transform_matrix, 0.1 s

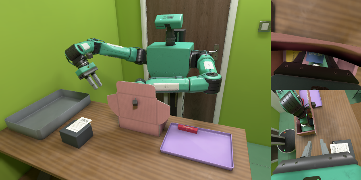R 710 -221 246, 0 55 -84, 100 -1 0, 30. L 665 -13 30, 20 1 -98, -1 -100 -1, 68. Base. Camera 1399 345 621, -81 -40 -43, -42 91 -7
right matrix: 0.007 1.000 0.004 0.710 0.836 -0.008 0.549 -0.221 0.549 0.000 -0.836 0.246; gripper: 0.030
left matrix: 0.979 -0.012 0.202 0.665 -0.014 -1.000 0.009 -0.013 0.202 -0.011 -0.979 0.030; gripper: 0.068
base: 0.000 0.000 0.000

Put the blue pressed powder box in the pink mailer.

right matrix: 0.006 1.000 0.004 0.710 0.836 -0.008 0.548 -0.221 0.548 0.000 -0.836 0.246
left matrix: 0.979 -0.013 0.202 0.665 -0.015 -1.000 0.010 -0.013 0.202 -0.012 -0.979 0.030
